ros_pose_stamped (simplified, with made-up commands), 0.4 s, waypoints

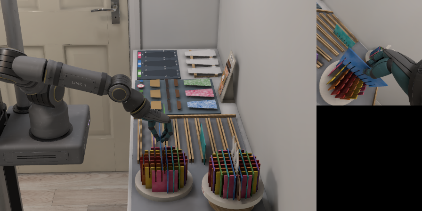R 431 -201 981, 5 2 -100, 100 2 5, 0, tips 13 33 104, 19 44 104, 4 44 103. Base. Camera 390 -1490 1811, 2 87 -49, 100 -3 0
pose: {position: {x: 0.4311, y: -0.2010, z: 0.9809}, orientation: {x: 0.698, y: 0.715, z: 0.026, w: 0.009}}
gripper: {position: 0.0000}
thumb: {thumb_x: 0.0132, thumb_y: 0.0332, thumb_z: 0.1038}
index: {index_x: 0.0186, index_y: 0.0440, index_z: 0.1042}
middle: {middle_x: 0.0042, middle_y: 0.0439, middle_z: 0.1033}
base: {forward: 0.0000, left: 0.0000, turn_left: 0.000}

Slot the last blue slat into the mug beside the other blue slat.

pose: {position: {x: 0.4323, y: -0.2009, z: 0.9707}, orientation: {x: 0.695, y: 0.719, z: 0.032, w: 0.011}}
thumb: {thumb_x: 0.0139, thumb_y: 0.0460, thumb_z: 0.0985}
index: {index_x: 0.0176, index_y: 0.0375, index_z: 0.1015}
middle: {middle_x: 0.0042, middle_y: 0.0385, middle_z: 0.1003}
